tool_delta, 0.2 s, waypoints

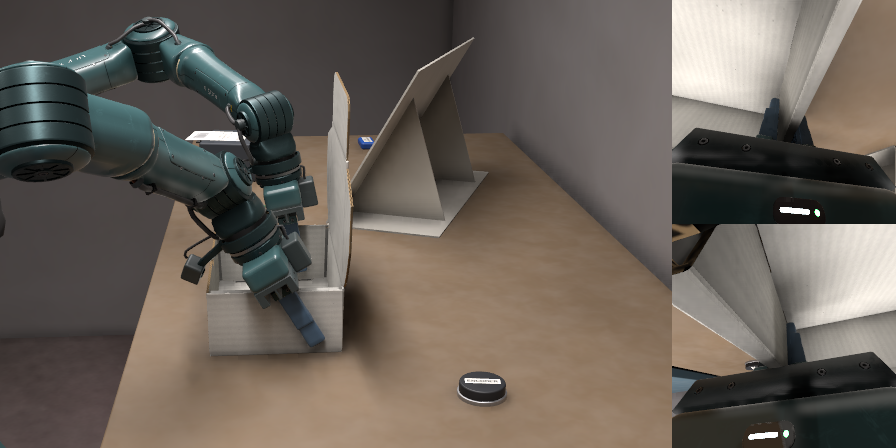R -28 473 1041, 50 87 3, -8 1 100, 9. L -53 469 1272, 20 98 0, -8 2 100, 15. Base. Camera 500, 0 31 95, 100 0 0

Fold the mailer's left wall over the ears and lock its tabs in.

R502500507500499499497 L500503503499501500489 B500500500
